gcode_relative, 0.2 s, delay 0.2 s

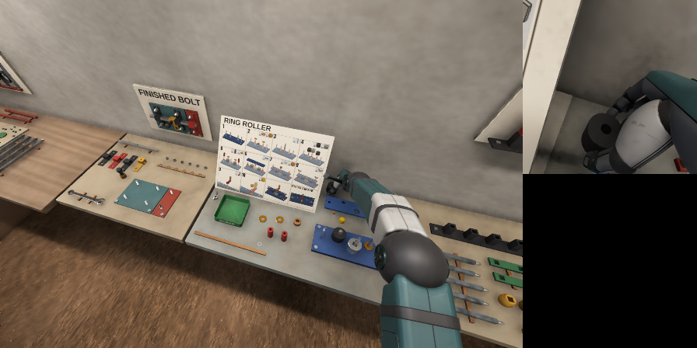R 477 653 27, -17 26 -95, 84 54 0, 33, tips 15 14 124, 15 81 126, 7 44 74. Base. Head 66 49. Camera -28 244 773, 27 60 -76, 91 -41 0

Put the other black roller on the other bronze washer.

G91 G1 X0.0 Y0.0 Z0.0 A0.0 B0.0 C0.0 S10.1
M100 (thumb) 1.1 7.3 -1.3
M100 (index) 1.4 -9.6 -1.2
M100 (middle) 0.0 0.2 -1.4
